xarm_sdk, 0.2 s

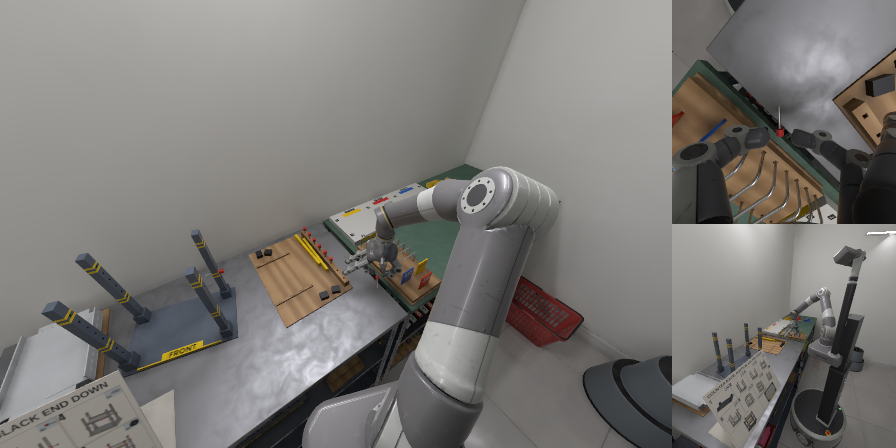R 547 -150 77, -4 3 -100, 41 91 1, 25, tips 0 -29 157, 30 124 157, 0 19 160, -30 124 157. Base. Camera 23 138 806, 75 -17 -64, -22 -97 0
arm.set_servo_cartesian([546.8, -150.5, 76.6, 179.3, -2.6, 155.7])
arm.set_gripper_position(139)
arm.move_thumb(0.0, -29.4, 157.2)
arm.move_index(30.3, 124.5, 157.0)
arm.move_middle(0.0, 18.8, 159.7)
arm.move_ring(-30.3, 124.4, 157.0)
base.move(0.0, 0.0, 0.0)

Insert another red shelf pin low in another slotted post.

arm.set_servo_cartesian([545.6, -156.5, 61.8, 180.1, -0.3, 159.5])
arm.set_gripper_position(105)
arm.move_thumb(0.0, -23.1, 158.0)
arm.move_index(30.3, 124.5, 156.9)
arm.move_middle(0.0, 19.1, 159.7)
arm.move_ring(-30.3, 124.3, 157.4)
base.move(0.2, 0.0, 0.0)
